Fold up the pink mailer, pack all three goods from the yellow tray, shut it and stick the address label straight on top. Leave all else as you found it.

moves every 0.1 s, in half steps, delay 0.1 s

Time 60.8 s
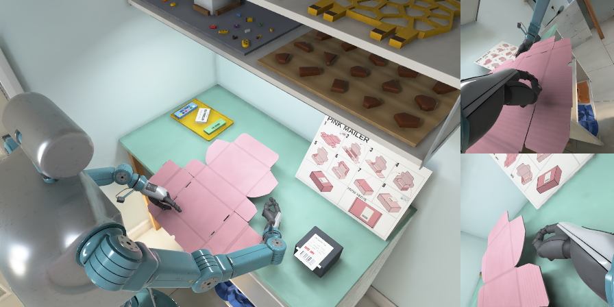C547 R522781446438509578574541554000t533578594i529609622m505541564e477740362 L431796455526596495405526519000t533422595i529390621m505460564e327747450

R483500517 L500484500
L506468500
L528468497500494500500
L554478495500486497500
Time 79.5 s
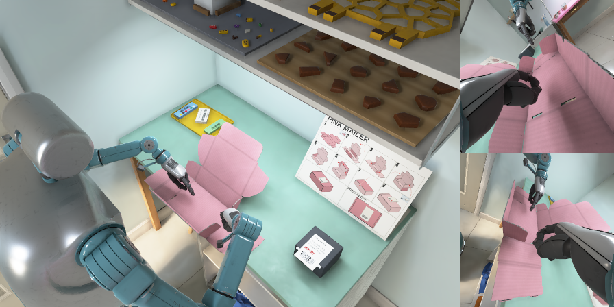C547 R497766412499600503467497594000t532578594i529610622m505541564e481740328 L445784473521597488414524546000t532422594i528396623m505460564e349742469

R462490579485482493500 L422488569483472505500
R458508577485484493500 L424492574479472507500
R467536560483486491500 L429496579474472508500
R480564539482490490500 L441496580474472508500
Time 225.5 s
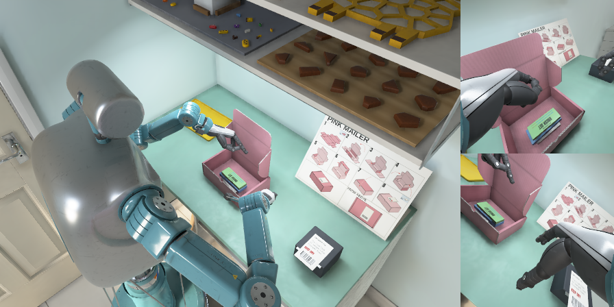C547 R521754422486598511563500578093t515492624i521597627m504601625e512702324 L496746479522587455410500456000t533422595i528394624m505459564e402742501

Re479546501
R500500500e476552505 Li500496497
Re474556508 Li500496497
Re470560512 Li500496497
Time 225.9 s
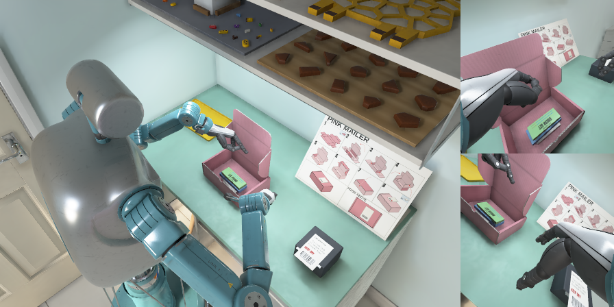C547 R521753422486598511563500578093t515492624i521597627m504601625e507711324 L496746479522587455410500456000t533422595i528394624m505459564e402742501

Re465566519 Li501496497
Re460570525 Li501496497
Re456570531 Li501496497
Re452570539
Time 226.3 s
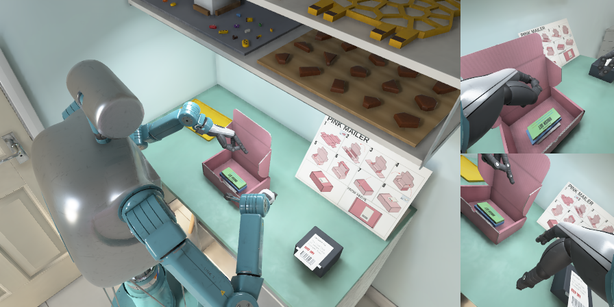C547 R521753422486598511563500578093t515492624i521597627m504601625e500725328 L496746479522587455410500456000t533422595i528394624m505459564e402742501

Re451570548
Re449566557
Re447560563
Re454548560
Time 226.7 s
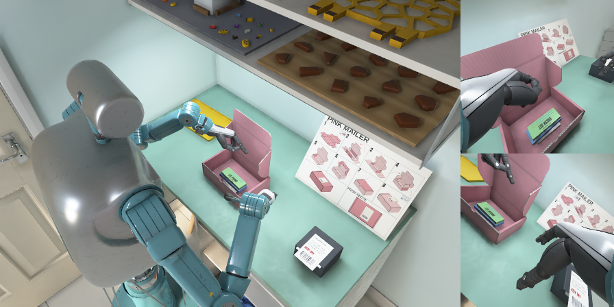C547 R521754422486598511563500578093t515492624i521597627m504601625e489740337 L496746479522587455410500456000t533422595i528394624m505459564e402742501

hold
Re492508514
hold
hold
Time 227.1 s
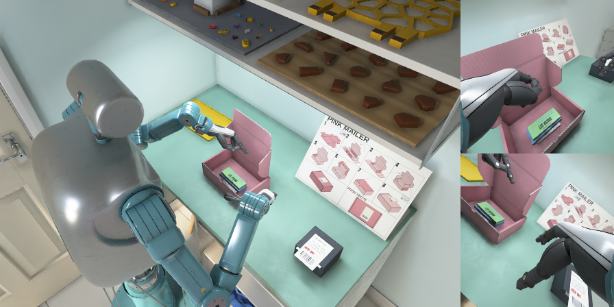C547 R521754422486598511563500578093t515492624i521597627m504601625e483746345 L496746479522587455410500456000t533422595i528394624m505459564e402742501

hold
R490494520499490484500t500507501i500502499m500494501 L491488505497502500500
R481488541500478467500t500512500i500496498m500488500 L480474510494506501500
R474484550502472458500t500513500i500495498m500488500 L471464515492510501500
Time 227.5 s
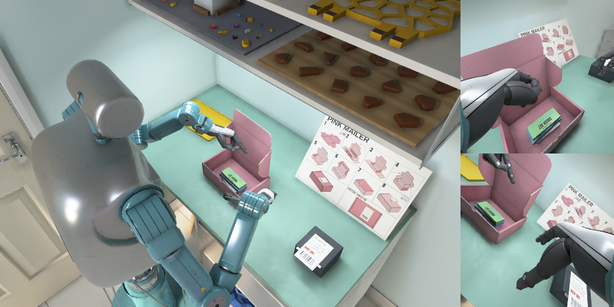C547 R520753423490599511561497579091t515493624i521597627m504600625e483747346 L496745479522586454410500457000t533422595i528394624m505459564e402742501

R473484552502470458500t500511500i500496498m500488500 L465458519492510501500
R474486553500470457500t500505500i500494499m500495500 L464454520490512503500
R474488553500470457500t500504500m500496500 L464454520489512501500
R473488552503470457500i500494500 L467452523487512500500
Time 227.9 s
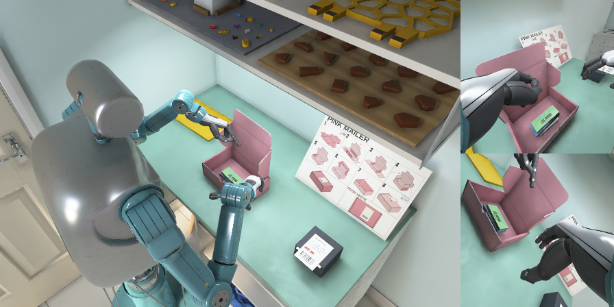C547 R516750434519597512539482590066t515507625i521591625m505586625e484747348 L488736482517583448407497464000t533422595i528394624m505459564e399739507

R473486552503470457500t500503500i500498500 L472450524486510502500
R473486552500470457500t500509500i500495500m500496500 L479448527486508502500
R475488552500470457500t499500500i500499500m499500500 L490448530484506501500
R477490550502470458500 L500448533483502502500
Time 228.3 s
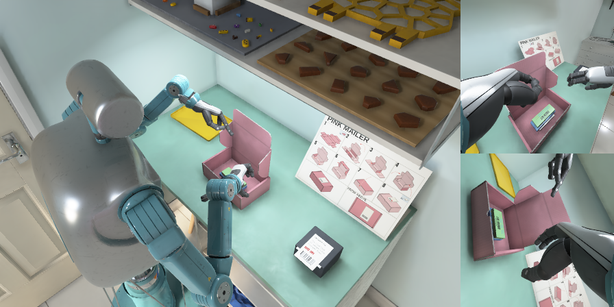C547 R511746446546587520510473596059t516511624i521585625m505584625e484747352 L482725487513578439405493471000t533422595i528394624m505459564e398735512

R477490550502470458500t500496500 L509450535482500501500
R477490550503470457500 L518454536482500501500
R477490550501470456500 L525458537483500502500
R477490550500470457500 L535468537486498502500
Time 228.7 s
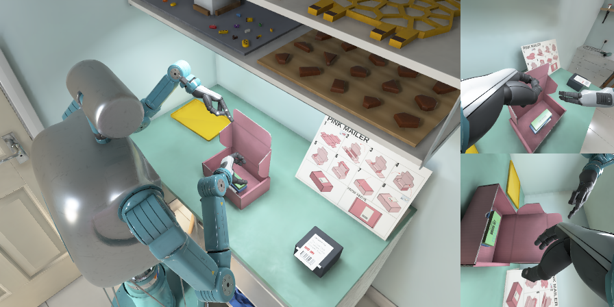C547 R507743457565568533480474594060t515509624i521584625m504585625e486747355 L484714494512569429404489473000t533422595i528394624m505459564e403729516

R477490550502470458500 L545482537490498500500
R479490550502470458500 L552496535
R481490551500470457500 L552506530
R489492557503472457500 L547516521
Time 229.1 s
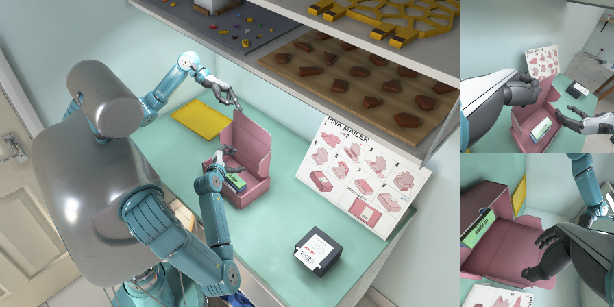C547 R502740469575545549453484587060t515509625i521584625m504585625e491745359 L493709502511563424404486474000t533422595i528394624m505459564e411723518

R502494562505474458500 L540524511
R528500572510482465500 L524534495
R551506575514490473500 L508538483501498498500
R554508564512496481500 L499534482
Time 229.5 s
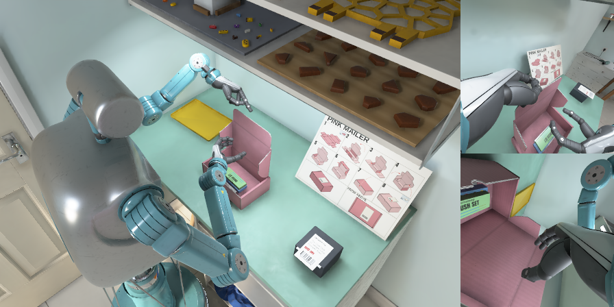C547 R503738483575520563436499577060t515509625i521585625m504585625e496742366 L501714504511564424405486474000t533422595i528394624m505459564e415722516

R543506549511500489500 L497526485
R525502527506500495500 L497516490500498500500
R510502507
hold
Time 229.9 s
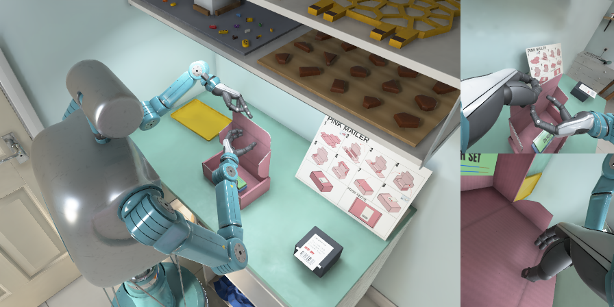C547 R512739494576507565435500576060t515509625i521585625m504585625e496741374 L500718501514564424405488473000t533422595i528394624m505460563e413726514

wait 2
Lm501500502
R502500501
R503500502
hold
Rm501500500 Lm500499501
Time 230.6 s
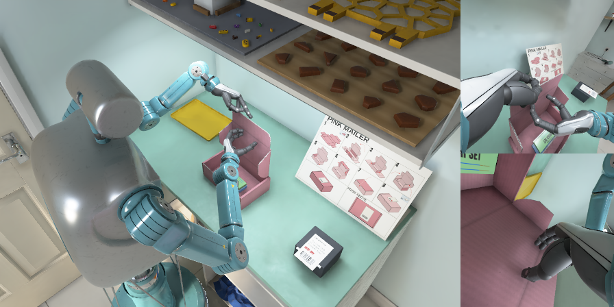C547 R512739494576507565435500576060t515509625i521585625m504585625e496741374 L501718501514565425405488472000t533422595i528394624m506461564e413726514

hold
Lm500498501
R502502501 L493512490
R500504500 L477516477496498502500
R500506500 L467524464498494499500m500499502
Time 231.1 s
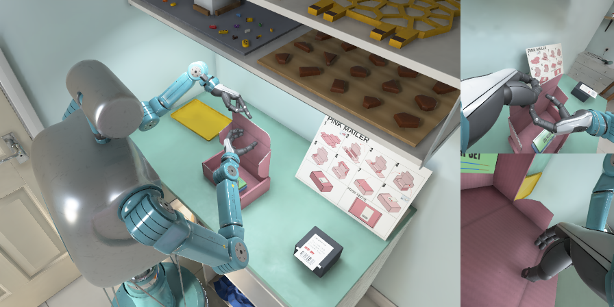C547 R512739494576507565435500576060t515509624i521585625m504584625e496741374 L499719500514565425405488472000t533422595i528394624m505459563e412726514

R500506500 L465530460500488497500
R502506501500502500500 L466538459501484496500
R504506501m500500501 L471538460503482492500i500498498
R504506501 L474542462505480494500i499500498m501500500
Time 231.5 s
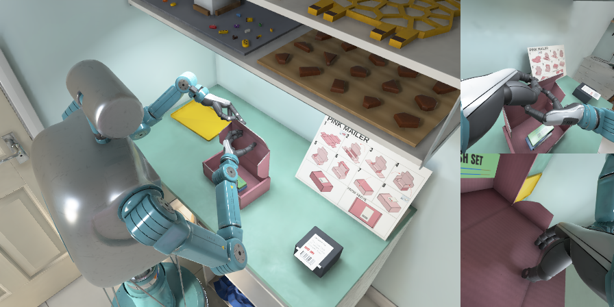C547 R511740494576507565435499576060t515509624i521585625m504584625e495742373 L493723493526565429408494461000t533422595i530390622m505459565e402735511

R504506501 L478542466504480495500i498500498
R500506487m500501501 L485536473504484498500m500501499
R491506460496502502500 L492526484503492500500i496504500
R483504434495502504500 L495516491500496503500i496502500
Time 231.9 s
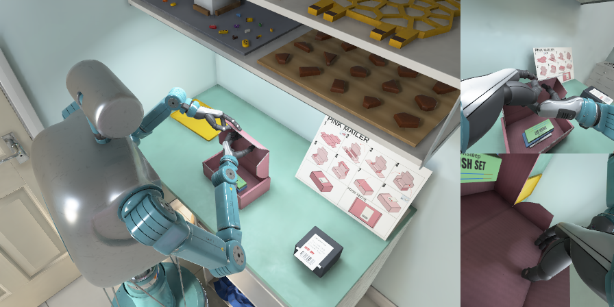C547 R511741492576507565435500576060t515509624i521585625m504585626e494743372 L489730487539566436414501449000t533422595i532387619m506459565e392743503

R476500416496500505500 L496514492500496503500i495502500
R483492411491500511500m500500499 L496516495i495504501
R496480411484500521500 L496514495499498502500i495505502
R508472420479500524500 L498516496499498504500i495506503
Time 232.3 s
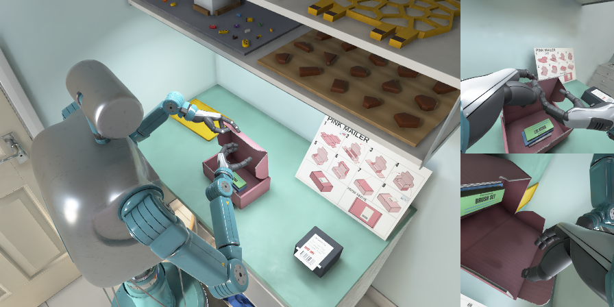C547 R507740474575516564435500576060t515509624i521585625m504585626e495742357 L488731485541566438415503447000t533422595i531386618m506460564e390745501

R512474436480500523500 L498516496499498504500i494506503
R518472451479500524500t500494500i500506500m500505500 L496518495499498504500
R528462461474500530500t500489500i500511500m500511500 L495520494498498506500i494507504
R536454467469502537500t500484500i500516500m500516500 L495522494498498506500i493507504
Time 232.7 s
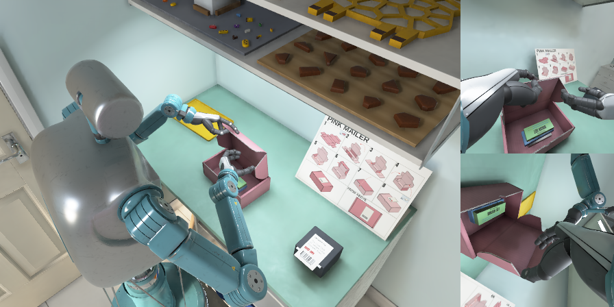C547 R509735460570539560435500576066t515507625i521588625m504587625e507728346 L488732484544566439416505446000t533422595i531387618m506460564e388746499

R537452468467502540500t500483498i500513500m500517500 L493524492496498505500
R534458476467506543500t500489498 L492524491496498505500i493507503
R530464488471512544500i500505499 L492522491498498506500i494508503
R523476500476520544500 L493520492498498506500i495507503
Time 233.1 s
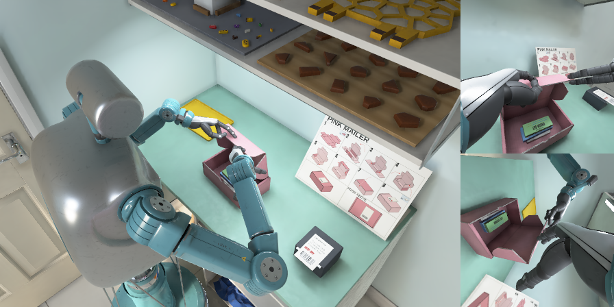C547 R516727453555570545438499578096t515489623i521603625m504605625e519710346 L486735482545566440417505444000t533422595i528390621m506460564e385748497

R517488511480526543500 L493518492499498504500
R511500521484530541500 L492518491498496503500i497504502
R506508528485534539500 L490518490498496503500
R505512529486536537500 L490518490i498503501
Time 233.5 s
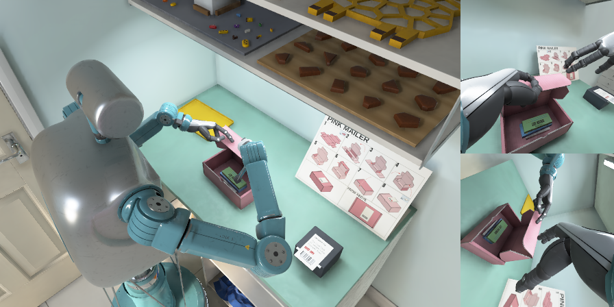C547 R518726455537590525456493589096t515488623i521605625m504606625e522706355 L484737481547565441419505442000t533422595i527395623m506460564e382749494

R504512531488536536500 L492518491499498504500
R504514531489536537500 L493518490500496503500i498502501
R505514529489538537500 L491518488499496502500
R507514530488538536500 L491518488i498501500
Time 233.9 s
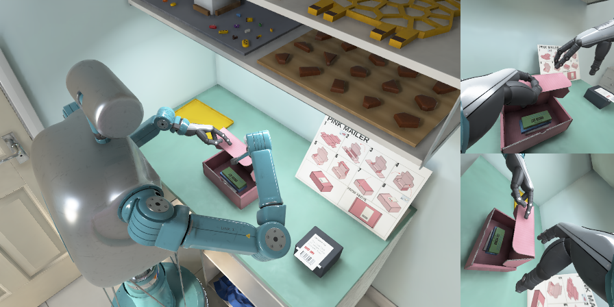C547 R518729461514599508484494598096t515488623i521605625m504606625e523707366 L483739479549565442420506440000t533422595i527395624m506460564e379750491

R507514530488536536500 L493518490498498503500i498500500
R505516529488534536500 L493518490499496504500
R505516526488536536500 L493516490499496504500i499499499
R506516528488536536500 L493518490499496502500i498499499
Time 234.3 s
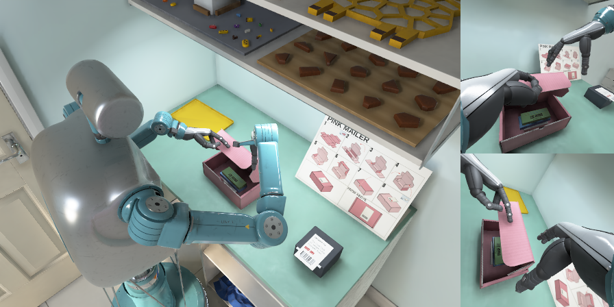C547 R518732467487599498511503599096t515488623i521605625m504606625e521708375 L481742477551565444422507438000t533422595i528393623m506460564e375751487

R506516528489536537500 L492518491i498498499
R505516526489536537500 L492518491498498503500i498497498
R505518526488536536500 L493518492499496504500i498497499
R505518526488536536500 L493520492500496503500
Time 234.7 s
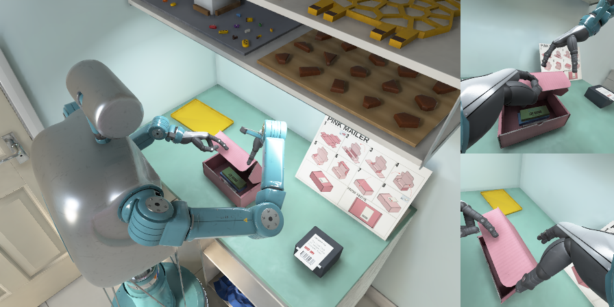C547 R518735473459591497535519592096t515488623i521605625m504606625e519709383 L479744475553564444424507436000t533422595i529390621m506460564e372752484

R505518526488536536500 L493520492499496502500
R505518526488536536500 L493520492498496503500
R506518525488536536500 L493520492498496503500i496501500
R505520524488536536500 L495520494
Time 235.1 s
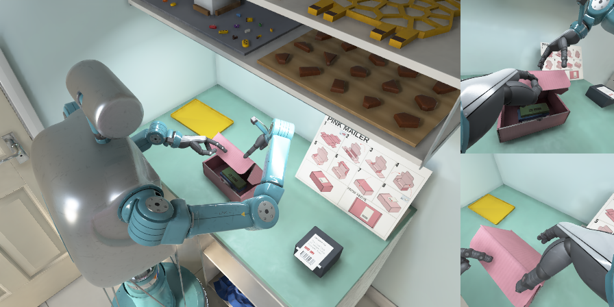C547 R518738478436577503550539578096t515488623i521605625m504606625e517710390 L477747473555564446425508434000t533422595i530388621m506460564e369753479

R502520524488536536500 L493520492500496503500i495501501
R502520524488536536500 L493520492500496503500i495501501
R503520522488538536500 L493520492498496503500
R503518522488536536500 L495518494498496503500i496501500
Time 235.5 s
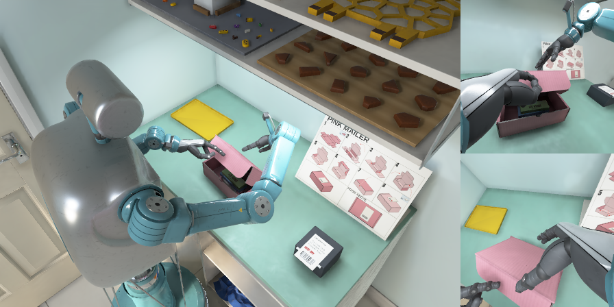C547 R518742484420557516554560558096t515488623i521605625m504606625e514711395 L476749471556564448427509432000t533422595i529390622m506460564e365753475

R501518521488530531500 L496516495499496502500
R502512514493522522500 L497512498
Li498499500
L502506501
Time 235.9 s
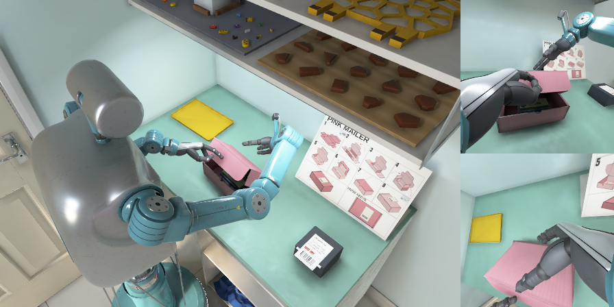C547 R518744488414542529551575543096t515488623i521605625m504606625e511712399 L475751470558564449428510431000t533422595i528392622m506460564e363753472

R502500501 Li498498499
hold
R500500500500500500500 Li499499500
hold
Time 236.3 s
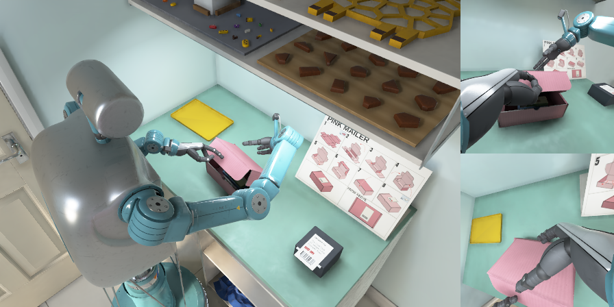C547 R518744488414542529551574543096t515488623i521605625m504606625e511713399 L475752470558564449428509431000t533422595i527390621m506460564e363753472

hold
Li499500500
hold
hold
Li499500500
Li500501500
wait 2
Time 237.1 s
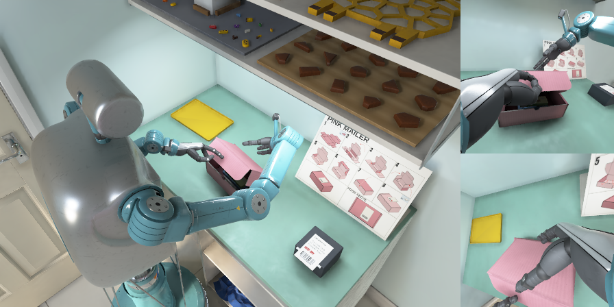C547 R518744488414542529551574543096t515488623i521605625m504606625e511713399 L475752470558564449428509431000t533422595i528390621m506460564e363753472

hold
hold
hold
hold
hold
Li499500500
hold
hold
hold
hold
hold
hold
hold
Li499501501
hold
hold
hold
Li499500500
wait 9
Li499500499
hold
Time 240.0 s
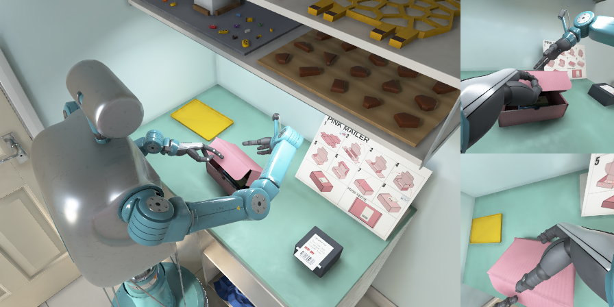C547 R518744488414542529551574543096t515488623i521605625m504606625e511713399 L475752470558564449429509431000t533422595i529390622m506460564e363753472

hold
Li499501500
Li498501501
Li498502501
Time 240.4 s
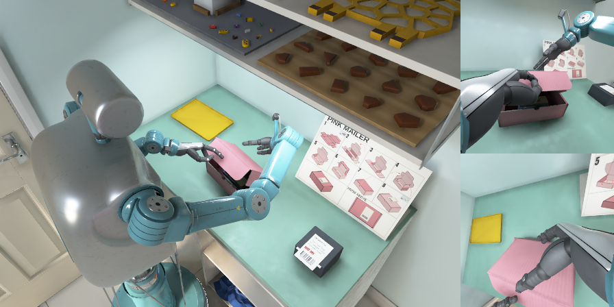C547 R518744488414542529551574543096t515488623i521605625m504606625e511713399 L475752470558564449429509431000t533422595i529390621m506460564e363753472

hold
Li499500500
Li499500500
Li499499500
Li499500501
hold
Li499499500
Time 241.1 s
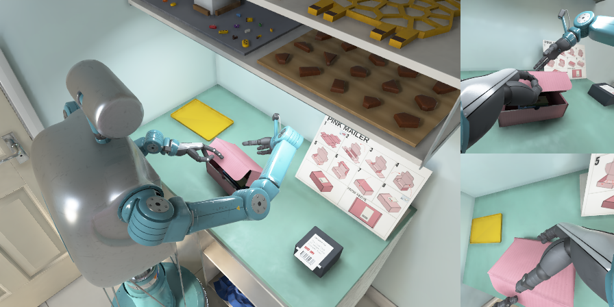C547 R518744488414542529551574543096t515488623i521605625m504606625e511713399 L475752470558564449428509431000t533422595i529391622m506460564e363753472

hold
R500518507499502502500 L502506501
R498546516499504502500 L503510502
R497568523499506502500 L504514505499502502500
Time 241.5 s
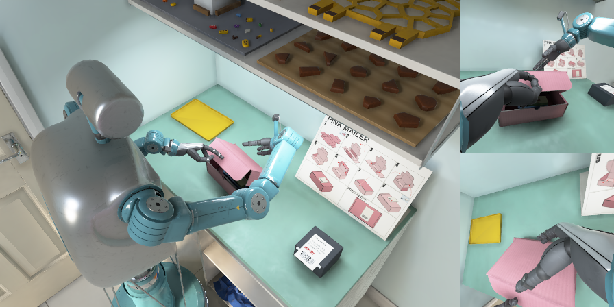C547 R518746489414541530551575543096t515488623i521605625m504606625e511713399 L475752470558564449428509431000t533422595i529391622m506460564e363753472

R496576525499508502500 L504514505
R491566518495506506500 L504512505500502500500
R485550509491504511500 L502512504500502500500
R480538500493500502500 L505522504i499499499
